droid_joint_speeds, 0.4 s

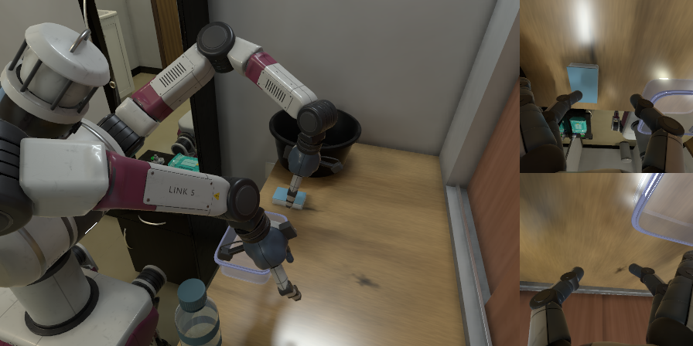R joints 170 -4 44 95 -58 -34 -37, 688 66 901, 43 19 -88, -39 92 1, 68, tips 0 -44 145, 23 103 129, 0 42 146, -23 98 133. L joints 169 41 29 92 -49 -77 113, 623 350 875, -17 0 -98, 0 -100 1, 72, tips 0 46 145, 23 -103 129, 0 -44 146, -23 -101 131. Torso joints 49. Camera 768 -352 1462, -26 76 -59, 94 33 0

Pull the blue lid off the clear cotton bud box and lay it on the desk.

[-0.01, 0.00, 0.00, 0.00, 0.00, 0.01, 0.00, 0.46, 0.000, 0.000, 0.000, 0.000, 0.000, 0.000, 0.000, 0.000, 0.000, 0.000, 0.000, 0.000, -0.25, 0.35, 0.27, 0.07, -0.43, -0.09, 0.11, 0.43, 0.000, 0.000, 0.000, 0.000, 0.000, 0.000, 0.000, 0.000, 0.000, 0.000, 0.000, 0.000, 0.001]
